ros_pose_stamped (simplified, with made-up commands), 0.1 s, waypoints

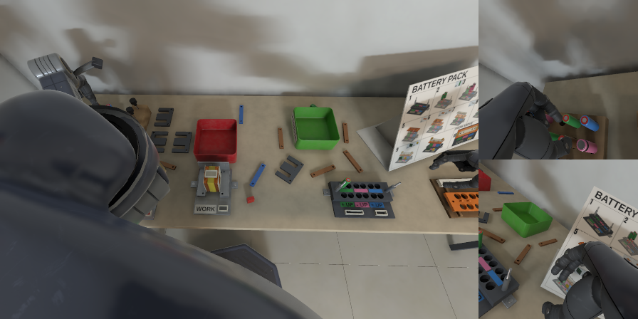R 616 -307 990, -8 33 -94, 55 80 23, 40, tips 15 19 125, 24 74 126, 6 74 125, -10 40 66, -21 39 60. L 267 782 974, 0 1 -100, -38 -93 -1, 13, tips 15 -27 124, 15 -67 126, 6 -44 74, -10 -41 66, -22 -39 59. Base. Head 34 60. Camera 93 29 1526, 41 28 -87, 55 -83 -1
right_pose: {position: {x: 0.6156, y: -0.3066, z: 0.9905}, orientation: {x: -0.277, y: -0.945, z: -0.149, w: 0.088}}
right_gripper: {position: 0.0397}
right_thumb: {thumb_x: 0.0151, thumb_y: 0.0195, thumb_z: 0.1246}
right_index: {index_x: 0.0237, index_y: 0.0744, index_z: 0.1257}
right_middle: {middle_x: 0.0059, middle_y: 0.0739, middle_z: 0.1253}
right_ring: {ring_x: -0.0096, ring_y: 0.0399, ring_z: 0.0664}
right_little: {little_x: -0.0214, little_y: 0.0391, little_z: 0.0601}
left_pose: {position: {x: 0.2668, y: 0.7820, z: 0.9741}, orientation: {x: -0.981, y: 0.192, z: 0.000, w: 0.003}}
left_gripper: {position: 0.0131}
left_thumb: {thumb_x: 0.0149, thumb_y: -0.0271, thumb_z: 0.1242}
left_index: {index_x: 0.0151, index_y: -0.0669, index_z: 0.1256}
left_middle: {middle_x: 0.0058, middle_y: -0.0436, middle_z: 0.0744}
left_ring: {ring_x: -0.0096, ring_y: -0.0405, ring_z: 0.0661}
left_little: {little_x: -0.0217, little_y: -0.0389, little_z: 0.0591}
base: {forward: 0.0000, left: 0.0000, turn_left: 0.000}
head: {pan: 0.585, tilt: 1.056}

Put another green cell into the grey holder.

right_pose: {position: {x: 0.6114, y: -0.2983, z: 0.9950}, orientation: {x: -0.285, y: -0.944, z: -0.145, w: 0.085}}
right_gripper: {position: 0.0395}
right_thumb: {thumb_x: 0.0152, thumb_y: 0.0190, thumb_z: 0.1245}
right_index: {index_x: 0.0238, index_y: 0.0742, index_z: 0.1257}
right_middle: {middle_x: 0.0059, middle_y: 0.0741, middle_z: 0.1254}
right_ring: {ring_x: -0.0096, ring_y: 0.0399, ring_z: 0.0665}
right_little: {little_x: -0.0206, little_y: 0.0389, little_z: 0.0597}
left_pose: {position: {x: 0.2635, y: 0.7900, z: 0.9686}, orientation: {x: -0.981, y: 0.196, z: 0.003, w: -0.001}}
left_gripper: {position: 0.0123}
left_thumb: {thumb_x: 0.0150, thumb_y: -0.0271, thumb_z: 0.1242}
left_index: {index_x: 0.0148, index_y: -0.0669, index_z: 0.1248}
left_middle: {middle_x: 0.0057, middle_y: -0.0435, middle_z: 0.0744}
left_ring: {ring_x: -0.0096, ring_y: -0.0406, ring_z: 0.0662}
left_little: {little_x: -0.0213, little_y: -0.0390, little_z: 0.0581}
base: {forward: -0.0256, left: 0.0437, turn_left: -0.044}
head: {pan: 0.601, tilt: 1.048}
